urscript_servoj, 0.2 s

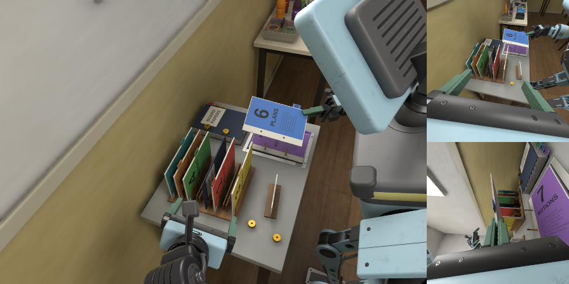R joints -31 21 32 133 -46 41 -22, 296 -326 141, 83 56 4, 18 -21 -96, 3. L joints 63 59 -10 115 -64 82 -46, 437 249 333, 16 -83 -54, -98 -6 -20, 110. Torso joints 435. Base. Camera 282 510 900, 28 -60 -75, -93 -36 -6
servoj([-0.5366, 0.3675, 0.5660, 2.3208, -0.8008, 0.7205, -0.3903]) # right
rq_move(247) # right
servoj([1.1004, 1.0382, -0.1752, 2.0110, -1.1177, 1.4357, -0.8079]) # left
rq_move(0) # left
set_torso([0.435])
set_base([0.000, 0.000, 0.0000])

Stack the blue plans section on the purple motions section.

servoj([-0.6062, 0.3216, 0.5547, 2.2817, -0.7931, 0.6933, -0.3599]) # right
rq_move(255) # right
servoj([1.1016, 1.0376, -0.1766, 2.0107, -1.1185, 1.4360, -0.8074]) # left
